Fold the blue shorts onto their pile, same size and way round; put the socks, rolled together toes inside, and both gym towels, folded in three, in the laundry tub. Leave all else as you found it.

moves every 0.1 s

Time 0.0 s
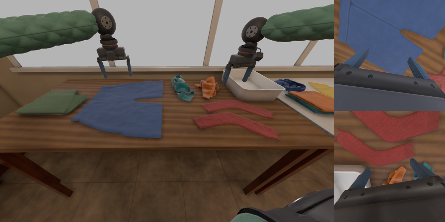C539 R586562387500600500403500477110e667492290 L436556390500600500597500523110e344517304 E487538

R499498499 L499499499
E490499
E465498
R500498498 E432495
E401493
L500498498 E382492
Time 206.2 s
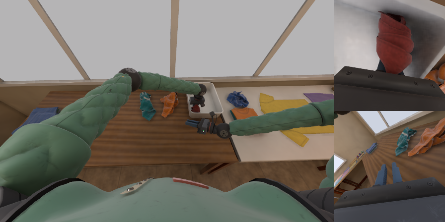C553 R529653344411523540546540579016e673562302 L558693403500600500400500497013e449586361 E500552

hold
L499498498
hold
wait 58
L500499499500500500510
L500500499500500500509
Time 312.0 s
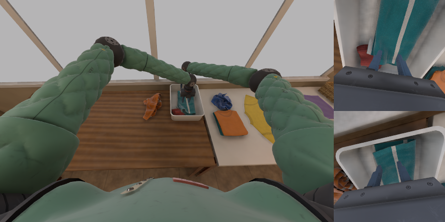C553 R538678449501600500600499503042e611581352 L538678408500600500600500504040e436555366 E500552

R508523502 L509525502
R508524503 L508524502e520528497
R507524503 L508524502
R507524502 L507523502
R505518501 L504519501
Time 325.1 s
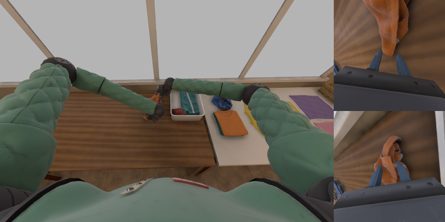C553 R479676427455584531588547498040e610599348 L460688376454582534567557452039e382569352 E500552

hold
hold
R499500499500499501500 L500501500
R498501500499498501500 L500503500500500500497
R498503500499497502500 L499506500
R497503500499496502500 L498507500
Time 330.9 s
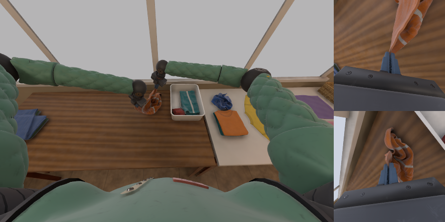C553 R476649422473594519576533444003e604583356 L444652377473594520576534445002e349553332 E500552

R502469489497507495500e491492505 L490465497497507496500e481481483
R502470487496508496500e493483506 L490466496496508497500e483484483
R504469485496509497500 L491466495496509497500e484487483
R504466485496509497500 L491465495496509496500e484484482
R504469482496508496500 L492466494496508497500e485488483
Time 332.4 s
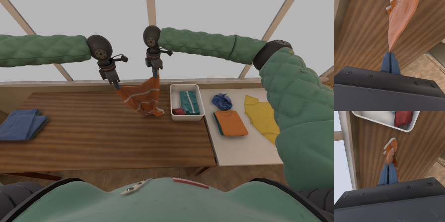C553 R480603393496600507546508412003e606555360 L430603367496600509547510412002e325533301 E500552

R503473474497508499500 L496473488497508499500e495494491
R503473473497508499500 L496474487497508499500e495496491
R503474473497507499500 L496474487497508499500e496496492
R503474472496508498500 L497474486496508499500e497495493
R503475472496508498500 L498475485496508499500
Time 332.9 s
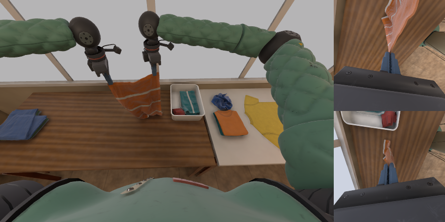C553 R481589379499600502533503406003e607548360 L428589361499600503533503406002e321529294 E500552

R503477470496508498500 L498477485496508499500
R503477469496508499500 L498477484496508499500
R502478468496507499500 L499479482496507499500
R502480468496506499500 L499479481496506499500
R502481467496505499500 L499480480496505499500
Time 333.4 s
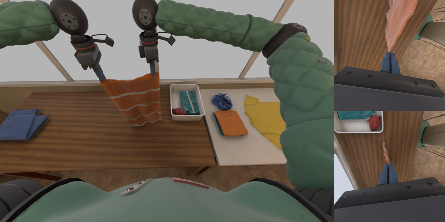C553 R482578363501600496521496402003e606542360 L426578352501600497521496402002e319527288 E500552

R502481467496505500500e498491500 L499481479496505500500
R501481466496506500500 L499482478496506500500
R502482465495506499500 L499482476495506499500e498497494
R502484465494507499500 L500484475495507499500e498496494
R501486464494507499500 L501486474495507500500
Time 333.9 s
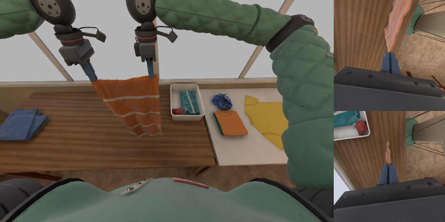C553 R483570345501599488510488401003e606537360 L425570340501599489510489401002e317526283 E500552

R501490463495505500500 L502489472495505500500
R502492463495503500500 L502491470494503499500
R503493463494502500500 L502493468494502499500
R502493463493502500500 L502494468494502500500
R502496469494502500500 L502495472494502500500
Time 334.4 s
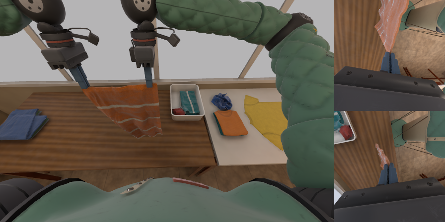C553 R483567327501598478505478403003e605536360 L426567325501598479505479402002e315527279 E500552

R502497479496502499500 L502496479495502500500e499498497
R502498489 L502498488e500498499
R502498496499500500500
hold
R501499500
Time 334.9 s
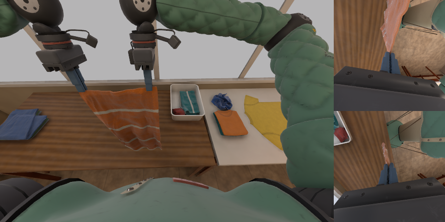C553 R484566323501597475504475403003e604536360 L426567321501597476504476403002e315526278 E500552

hold
hold
hold
R501499497 L502498498
hold
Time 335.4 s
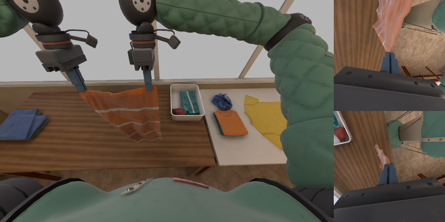C553 R483566323501597475504475403003e604536361 L426567321501597476504476403002e315526277 E500552

hold
hold
hold
hold
hold
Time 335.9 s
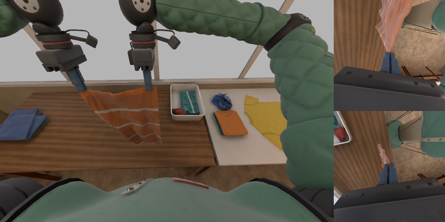C553 R483566323501597475504475403003e604536360 L426567321501597476504476403002e315526277 E500552

hold
hold
hold
hold
hold
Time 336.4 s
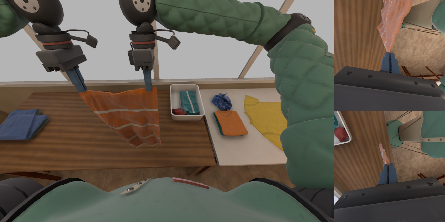C553 R483566323501597475504475403003e604536360 L426567321501597476504476403002e315526278 E500552

hold
hold
hold
hold
hold
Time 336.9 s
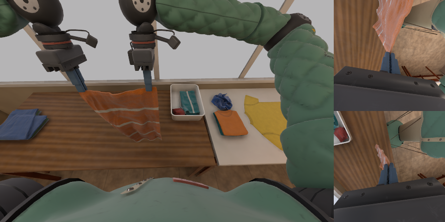C553 R483566323501597475504475403003e604536360 L426567321501597476504476403002e315526277 E500552

hold
hold
hold
hold
hold
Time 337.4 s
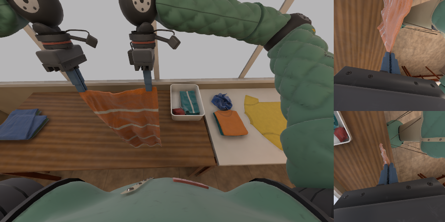C553 R483566323501597475504475403003e604536360 L426567321501597476504476403002e315526277 E500552

hold
hold
hold
hold
hold
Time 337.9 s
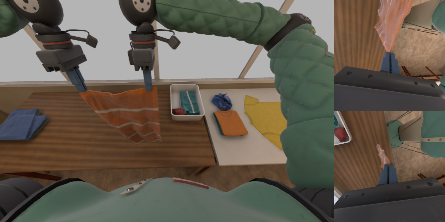C553 R483566323501597475504475403003e604536360 L426567321501597476504476403002e315526277 E500552

hold
hold
hold
hold
hold
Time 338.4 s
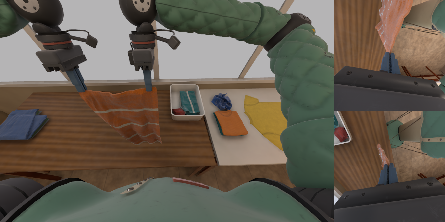C553 R483566323501597475504475403003e604536360 L426567321501597476504476403002e315526277 E500552

hold
hold
hold
hold
hold
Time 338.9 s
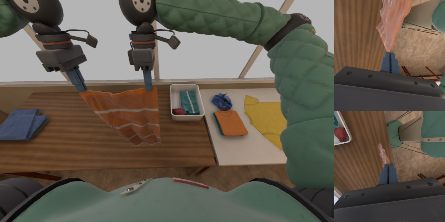C553 R483566323501597475504475403003e604536360 L426567321501597476504476403002e315526277 E500552

hold
hold
hold
hold
hold
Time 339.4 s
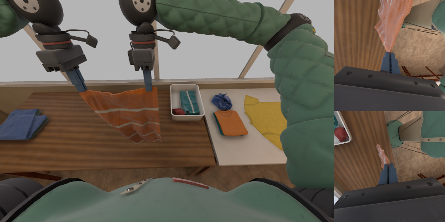C553 R483566323501597475504475403003e604536360 L426567321501597476504476403002e315526277 E500552

R498504497497500500500 L497503496498500500500
R495510495495500500500 L493509494495500500500
R491517494493500500500 L489517494492500500500
R489521495491500500500 L488521496491500500500
R490524499490500500500e492528504 L489524499491500500500
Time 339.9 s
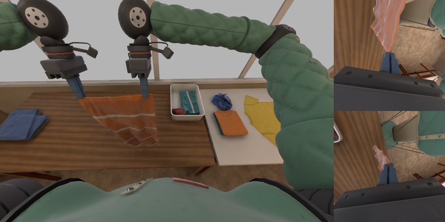C553 R479575321502593464504464407003e600544362 L421575320502594465504465406002e313531275 E500552

R493524504492501500500 L491524504492500500500
R496523510495501500500 L495523510495500500500
R498523514 L498522514497500500500
R499520517499500500500 L500519517
R500520519 L500519519
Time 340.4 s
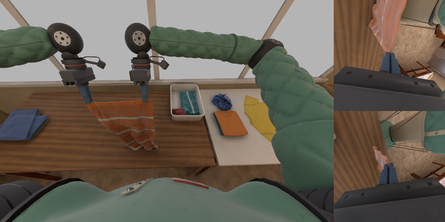C553 R476588329502590457503457410003e600555362 L418588327502591458504458409002e313536278 E500552

R500519520 L500519519
R500519520500500501500 L500519520500500500500
R500520519 L500520520e508501518
R501520520500500500500e498510500 L500519520
R501519520 L501518520
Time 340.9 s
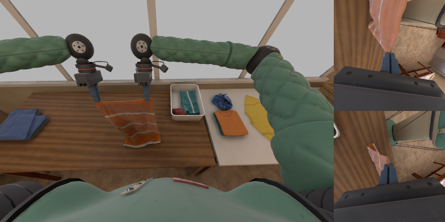C553 R476598340502590457503457410003e601560362 L418598338502591458504458409002e316536285 E500552

R501518520 L501518520
R501519519 L501519520
R500519520 L501519520e509503520
R500519520 L501519520e510502520
R501519520 L500519520e510504520
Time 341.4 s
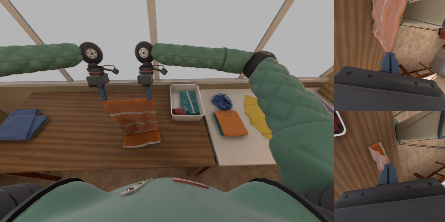C553 R475609351502590457503457410003e600565361 L417609349502591458503458409002e320538292 E500552

R501520519 L500519519e510505519
R500518520 L501519520
R500521520 L501520520
R501519520 L500518520
R501520520 L501519520
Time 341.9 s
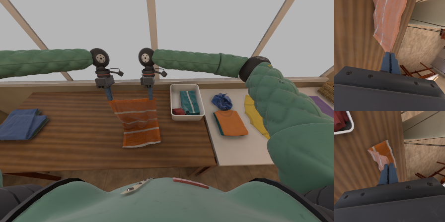C553 R475620362502590457503457410003e599571361 L417620360502591458504458409002e324541300 E500552

R501519520 L501519520
R500519520 L500519520
R500519519 L500519519
R500520520e488508502 L501519520e514507523
R501519520 L501520520e517506524
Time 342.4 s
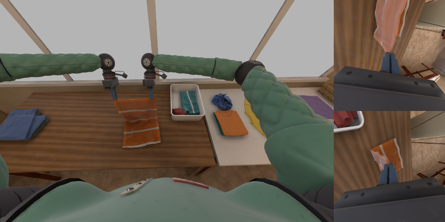C553 R475632373502590457503457410003e596576360 L417632372502591458503458409002e329545308 E500552

R501519520 L500519520
R501520520 L500519519
R500520519 L500519519
R500518519 L501519520
R500519519 L501520520
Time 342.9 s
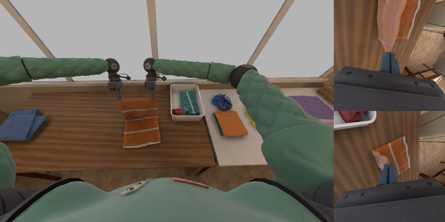C553 R474644384502590457503457410003e591581360 L416644383502591458503458409002e334550316 E500552

R501520520 L501519520
R501520520 L501519519e518511520
R500519519 L500518519e520509522
R500519519e480509502 L500518520e520513521
R501519520 L500519520e521516521
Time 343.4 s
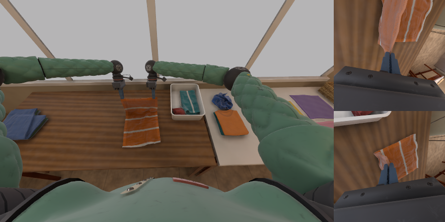C553 R474654395502590457503457410003e585585360 L416654394502591458504458409002e341553323 E500552

R500517520 L500518519
R500522519 L500521519
R501518520501500500500 L501518521
R501519520502500500500 L501519520501500500500
R501519520e472508501 L501519520502500501500
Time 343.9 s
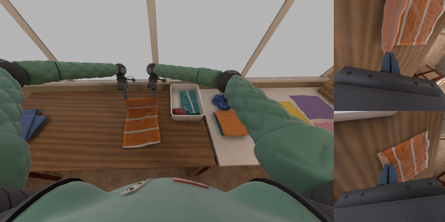C553 R474665407502591458503458409003e578588360 L415665405502591458504458409002e349560331 E500552

R501519520e471507500 L500519520
R500518520502500500500 L500519520502500500500
R500520520 L500519520
R500519520502500500500 L500519520502500500500
R500519520502500500500 L501519521e530519519
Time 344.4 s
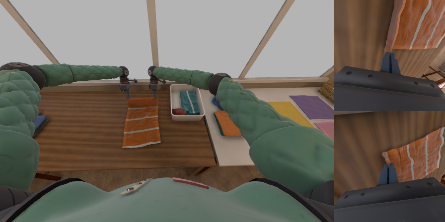C553 R473677418502592460503460409003e568592360 L415677416502592461504461408002e358567337 E500552

R501519520502500500500 L500519520502500501500e530519518
R501519520502500500500 L500518520502500501500e531520517
R500519520503500500500 L500519520503500500500
R500520520504500500500 L501520520503500500500
R501520519504500500500 L500520520504500501500
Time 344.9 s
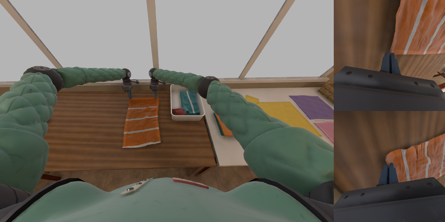C553 R473688430502593463503463407003e555596358 L415688428502593464504464407002e368574343 E500552

R501519518504500500500 L500519520504500501500
R501515514504500500500 L501515515504501500500
R501510509504500500500 L501509510504500500500
R502503503 L501504504
R502499499 L501500500
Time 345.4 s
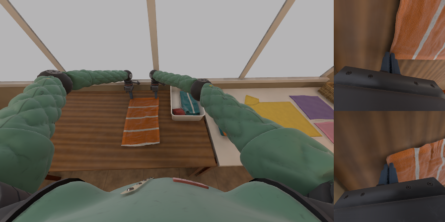C553 R473695436501595468503468405003e546599356 L415695434502595469504469405002e375580345 E500552

hold
hold
hold
hold
hold
L501497500
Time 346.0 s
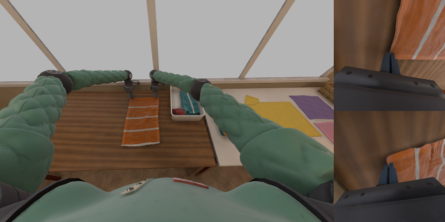C553 R473695436501595468503468405003e545599356 L414695434502595469504469405002e375580345 E500552

hold
hold
hold
R501498501502500500500 L500499500502500500500
R501499504504500500500 L500499501504500500500
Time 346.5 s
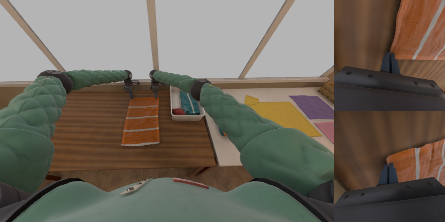C553 R473695437501595470503470405003e545599356 L414695435502596471504471404002e374580345 E500552

R501499505505500500500 L500499501505500501500
R501498504505500501500 L501498502505500501500e510504504
R501498502504500501500 L501498501503500500500
hold
hold
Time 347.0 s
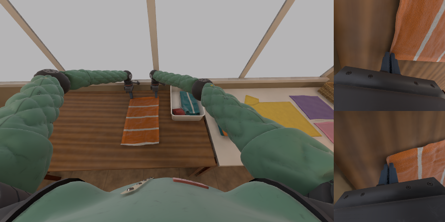C553 R472695439501597475504475403003e547598357 L414695436501597476504476403002e373578344 E500552

hold
R501497499501500500510 L500498499502500500510
R501497500503500500509 L501498500503500500509
R501497501504500500500 L501498502504500501500
R501498502505500500511 L501497503505500501507
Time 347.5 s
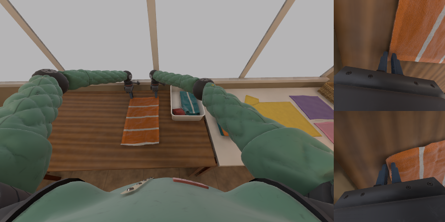C553 R472695440501598479504479402012e548598357 L414695436501598480504480402011e372578344 E500552

R501498502506500500500e487500499 L500497503506500500500
R502497503506500500515 L500497503506500500511
R501496503506500501500 L501497503505500500500
R500497502505500501507 L501497503505500500508
R502497502504500500500 L501497503505500500500
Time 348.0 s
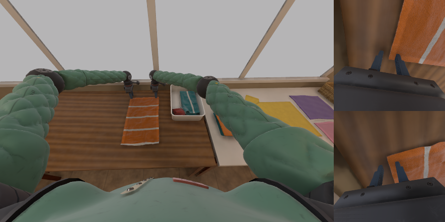C553 R472695442500599489504489401034e553596358 L414695439501599490504490401033e368576342 E500552

R501496503505500500507 L500495503505500501507
R501492502505500500500 L501492501505500501500
R501487500505500500504 L502487499505500500503e503497503
R500480496505500500500 L502480496505500500500
R500475492505500501500 L503474493505500500503
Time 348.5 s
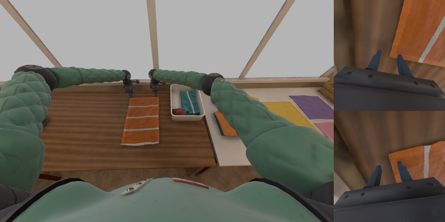C553 R472689442501600498504498400045e559592360 L415689439500600499504499400046e364571340 E500552

R500475486e508491503 L504475487
R500478481501500500504 L507478481
R498482477 L508482478
R499485475 L508485476500500500504
R499487474 L508488475e496496498
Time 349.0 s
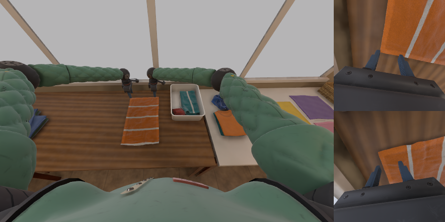C553 R471679432500600500504500400049e570586362 L418680429501600501504501400050e355564335 E500552

R499490473499500500503 L509490475
R498494472e502502499 L510493473
R498497471e502502499 L510496472499500500503
R498498471e501503499 L510498472
R498499471500500500503e502505498 L509499472
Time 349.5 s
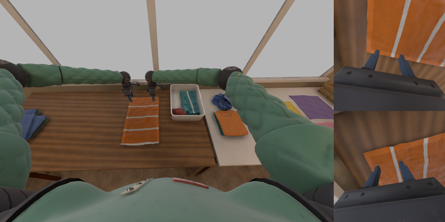C553 R470678418500600499504499400055e577584361 L423678415501600500504500400053e349561331 E500552

R498500473e501506498 L509500473
R498502473e500507498 L509501473
R498501478 L507501479
R499500484 L505500485
R500500492 L503500491
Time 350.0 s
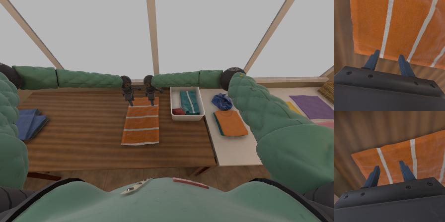C553 R469679407500600500504500400055e581585361 L426679405501600500504500400053e346560328 E500552

R501500497
hold
hold
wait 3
R501497499
hold
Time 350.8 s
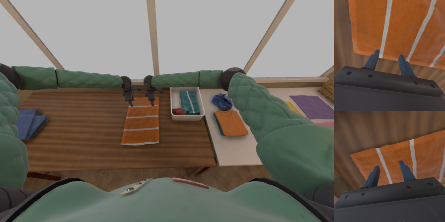C553 R469679407500600499504499400055e581585361 L426679405501600500504500400053e346560328 E500552

R501498499
hold
hold
R501502498 L501502498
R500506497 L501506497
R500510496500499500500 L501510496
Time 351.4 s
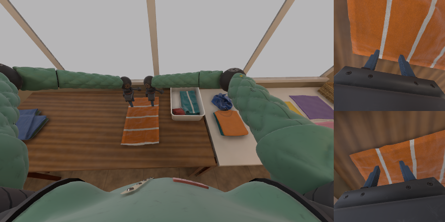C553 R469680406500600499504499400055e581586361 L426680404501600500504500400053e346561328 E500552

R499512496 L501512496501499501500
R499514495500499501500 L500514495
R499514495 L500514495500498500500
R501514495500498500500 L500514495e508510506
R500513496 L501513496500499500500
